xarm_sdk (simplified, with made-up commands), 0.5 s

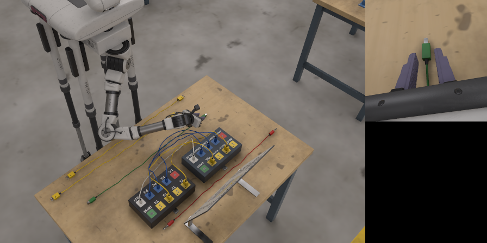R 617 225 38, -8 82 -57, 99 10 0, 28. Base. Camera 1511 -815 1649, -45 45 -77, 70 71 1
arm.set_servo_cartesian([617.2, 225.1, 38.4, 179.9, -55.1, 95.8])
arm.set_gripper_position(215)
base.move(0.0, 0.0, 0.0)

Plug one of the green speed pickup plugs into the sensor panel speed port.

arm.set_servo_cartesian([614.0, 243.9, 17.2, 180.0, -55.3, 89.3])
base.move(0.0, 0.1, 0.0)
